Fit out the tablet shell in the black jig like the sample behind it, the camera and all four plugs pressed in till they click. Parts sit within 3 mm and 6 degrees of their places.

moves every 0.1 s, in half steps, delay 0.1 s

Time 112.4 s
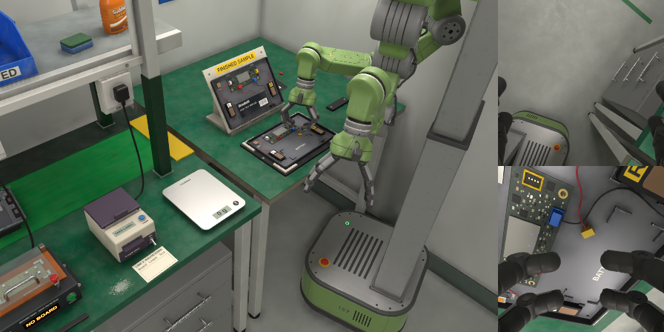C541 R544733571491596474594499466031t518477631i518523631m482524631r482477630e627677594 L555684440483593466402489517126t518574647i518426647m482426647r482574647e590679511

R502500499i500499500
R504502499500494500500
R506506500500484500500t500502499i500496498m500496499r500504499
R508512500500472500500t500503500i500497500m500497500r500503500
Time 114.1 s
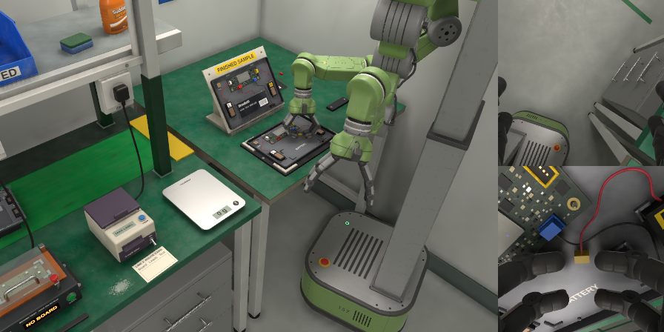C541 R548743570502596471600500507022t518481631i518519630m482519630r482481631e623677594 L555684440483593466402489517126t518574647i518426647m482426647r482574647e590679511

Rt500506500
Ri500495500m500495500r500505500
Rt500503500i500495500m500495500r500505500
Rt500503500i500495500m500495500r500505500
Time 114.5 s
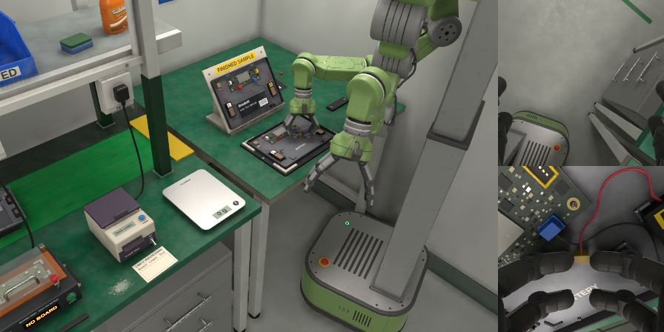C541 R548743570502596471600500507011t518487631i518514630m482513631r482487631e623677594 L555684440483593466402489517126t518574647i518426647m482426647r482574647e590679511

Rt500503500i500495500m500495500r500505500
Rt500503500i500498500m500495500r500505500
Rt500498500i500501500m500495500r500505500
Rt500500499i500499499m500500499r500501499
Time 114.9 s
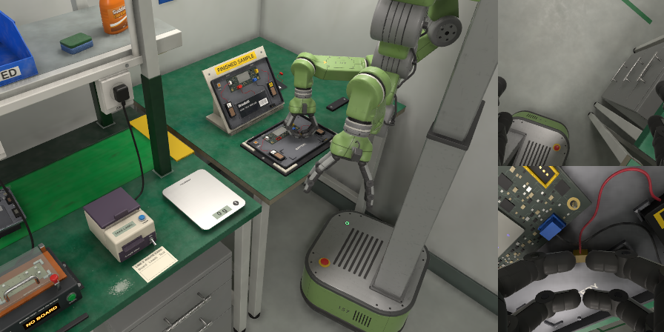C541 R548742570502596471600500507008t518488631i518512631m482507631r482493631e623677594 L555684440483593466402489517126t518574647i518426647m482426647r482574647e590679511

Rt500502498i500495498m500498498r500503498
Rt500504498i500494497m500496497r500504497
hold
R503496501t500504498i500494497m500496498r500504498
R503486501t500505498i500493497m500495498
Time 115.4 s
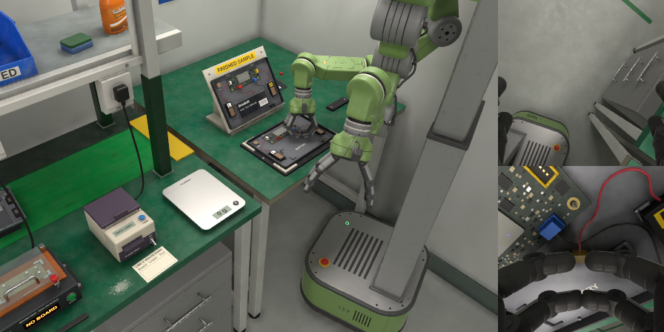C541 R548742570502596471600500507007t518489630i518511630m482507630r482494630e624677594 L555684440483593466402489517126t518574647i518426647m482426647r482574647e590679511

R501476502500502500500m500496498
R497470505500508500500t500503499i500495498m500498499r500502499
R494476514502520499500
R491488524504534499500
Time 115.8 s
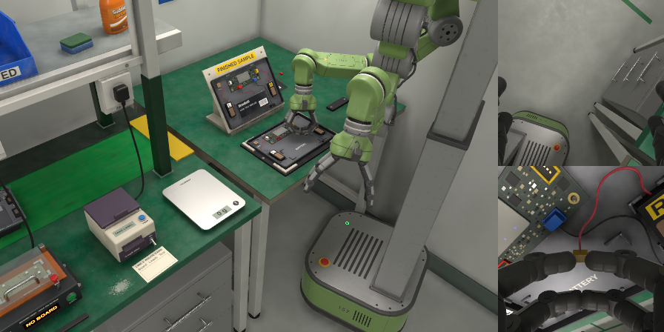C541 R548738571501596471600500503006t518489631i518511631m482507630r482494630e624676594 L555684440483593466402489517126t518574647i518426647m482426647r482574647e590679511

R485496532504544499500
R482498537503550501500
R482498537503552501500i500494497m500497498r500503498
R482500537501554502500t500504498m500496498r500504498
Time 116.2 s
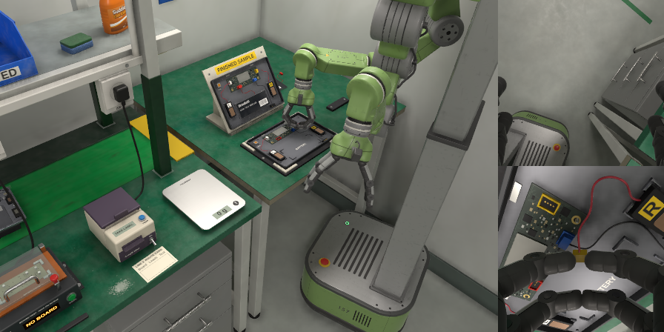C541 R544737578492596475595500470006t518489631i518511631m482507630r482494630e626678595 L555684440483593466402489517126t518574647i518426647m482426647r482574647e590679511

R484500534501552502500t500505497i500493496m500495497r500505497
R485500534498548501500i500492496
R488500529499540503500t500506496i500491495m500494496r500506496
R490500520499530503500i500492495m500495497r500505497
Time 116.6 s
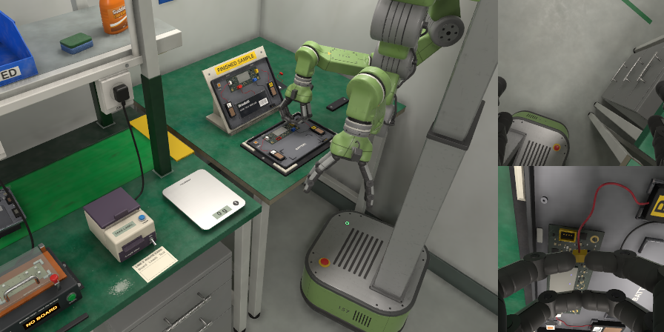C541 R540737585483596479578500437006t518489631i518511631m482506629r482494629e628679595 L555684440483593466402489517126t518574647i518426647m482426647r482574647e590679511

R495500512498516501500t500504498i500495497m500497499r500503499
Rt500503498m500498499r500502499
R502498499501502502500
R502498499i500495498m500498499
